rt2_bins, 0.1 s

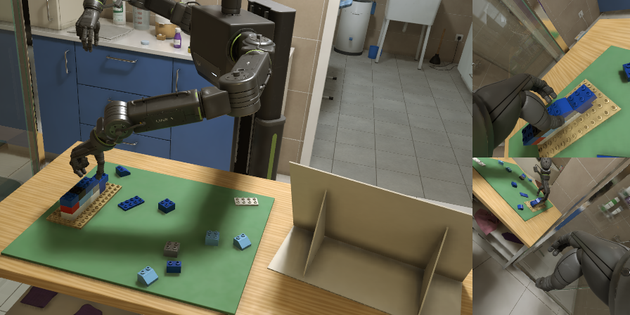R 439 -242 267, 0 0 -100, 61 79 0, 53, tips 13 6 104, 20 72 106, 6 72 105, -8 34 55, -18 33 50. L 600 280 89, 0 1 -100, -67 74 1, 34, tips 12 -14 104, 20 -60 106, 5 -60 106, -8 -36 47, -18 -35 43. Base. Camera 863 1365 742, -48 -74 -47, -86 50 9

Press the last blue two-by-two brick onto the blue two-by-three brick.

0 128 128 128 128 128 128 87 128 128 128 128 128 128 128 128 128 128 128 128 128 128 128 114 137 128 127 128 121 83 128 129 128 128 126 128 128 126 128 128 129 129 128 129 129 128 128 128
